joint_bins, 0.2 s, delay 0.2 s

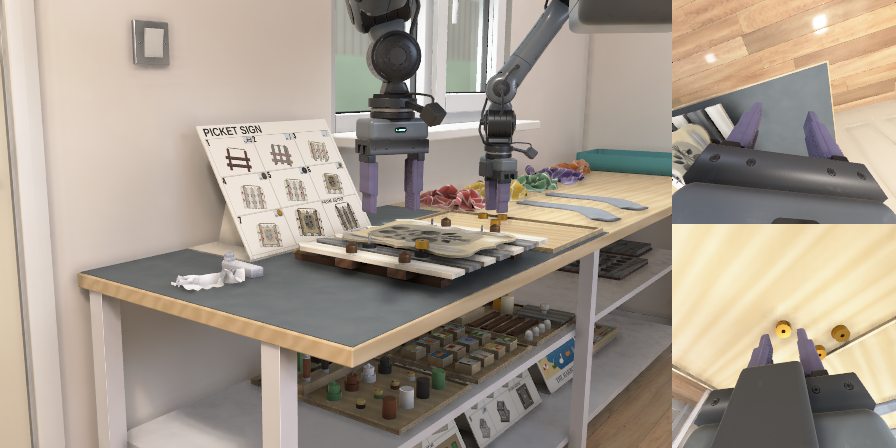R joints 72 91 -128 97 -35 -5 56, 210 -580 51, 0 0 -100, 60 -80 0, 37. L joints 88 51 -115 125 -68 -16 109, 341 234 182, 0 0 -100, 79 61 0, 60. Torso joints 595. Base. Camera 165 1299 354, 23 -95 -19, -97 -24 0

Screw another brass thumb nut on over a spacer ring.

122 120 125 122 136 130 127 101 128 128 128 128 128 128 128 163 128 128 128 128
